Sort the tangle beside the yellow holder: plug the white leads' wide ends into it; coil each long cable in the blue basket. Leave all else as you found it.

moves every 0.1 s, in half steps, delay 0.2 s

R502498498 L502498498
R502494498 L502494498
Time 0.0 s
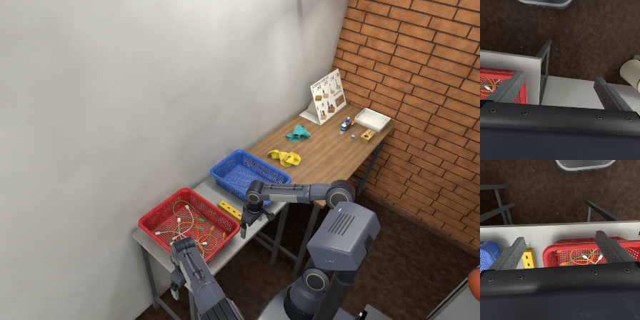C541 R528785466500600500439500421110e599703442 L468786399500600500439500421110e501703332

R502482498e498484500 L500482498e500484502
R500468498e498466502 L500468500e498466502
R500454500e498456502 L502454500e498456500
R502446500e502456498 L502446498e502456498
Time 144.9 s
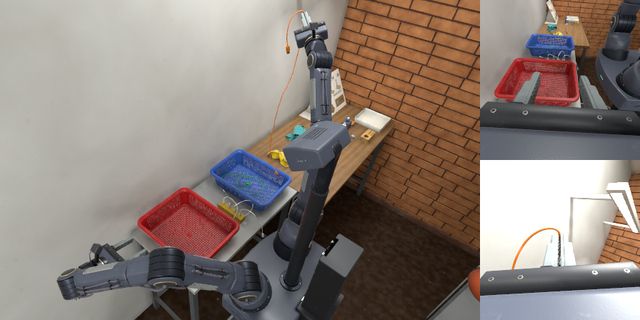C541 R565593569483464592592461501002e580673464 L425745414560526576578503437060e461698367

hold
hold
hold
hold
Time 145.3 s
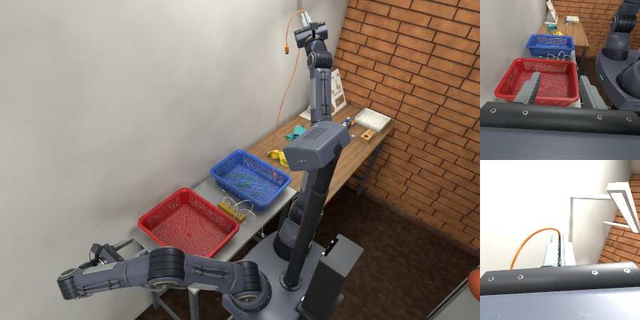C541 R565593569483464592592461501002e580673464 L425745414560526576578503437060e461698367

hold
hold
hold
hold
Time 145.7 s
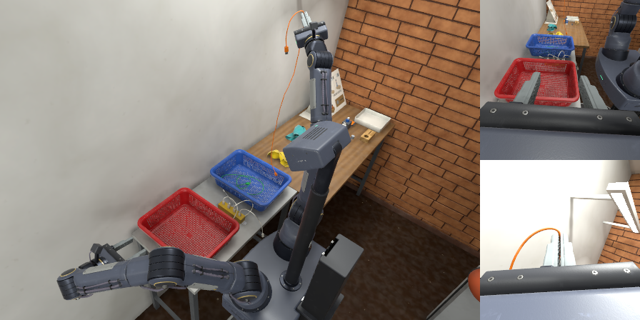C541 R565593569483464592592461501002e580673464 L425745414560526576578503437060e461698367

hold
hold
hold
hold
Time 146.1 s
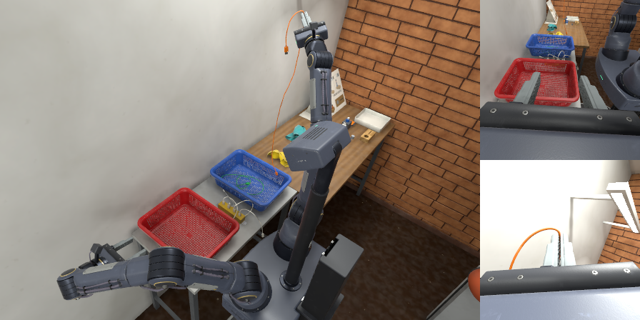C541 R565593569483464592592461501002e580673464 L425745414560526576578503437060e461698367

hold
hold
hold
hold
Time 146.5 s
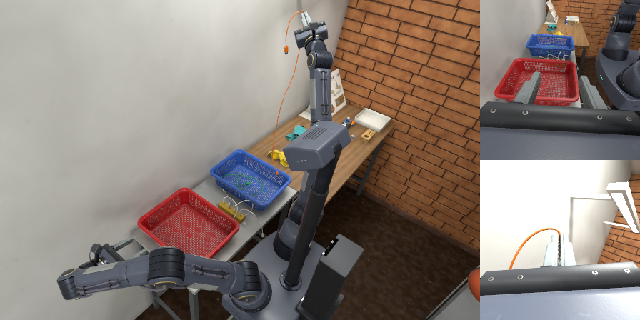C541 R565593569483464592592461501002e580673464 L425745414560526576578503437060e461698367

R504510500494496506500
R502522500487490513500
R498532500479486517500
R498540502475484519500
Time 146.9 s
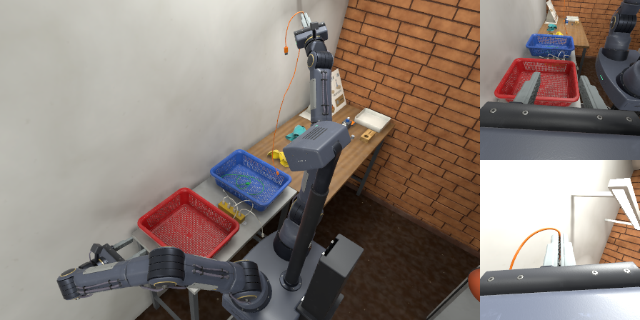C541 R564595569482467593593465506002e581673463 L425745414560526576578503437060e461698367

R498542504473484519500
R496542506471482519500
R496542506471484519500
R498544504471484519500
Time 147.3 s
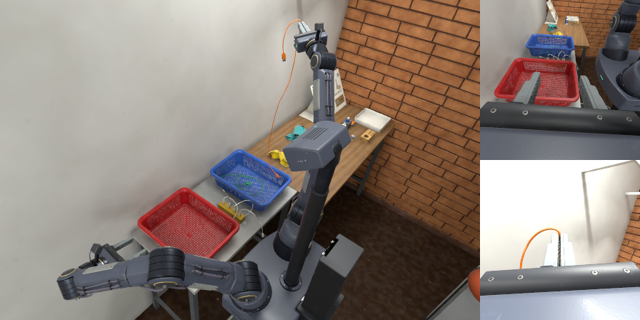C541 R563604570474483595596482523002e583672463 L425745414560526576578503437060e461698367

R496546504471484519500
R496548506471486519500
R494548506473488513500
R490552506472490505500
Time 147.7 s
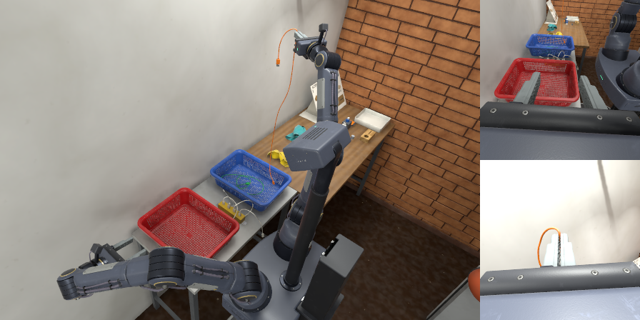C541 R561615571464499593593503536002e585672464 L425745414560526576578503437060e461698367

R488558507472494497500e507500512
R486562507474496491500
R482564507475496485500
R482568507475494481500
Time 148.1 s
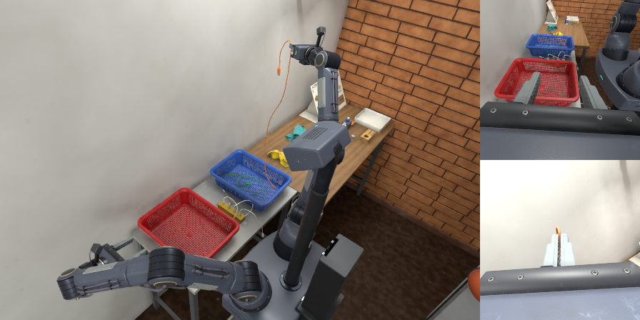C541 R558627573459518589591510540002e586672466 L425745414560526576578503437060e461698367

R482568507475492479500
R484568505475492477500
R486568505477492475500
R486570503477490473500
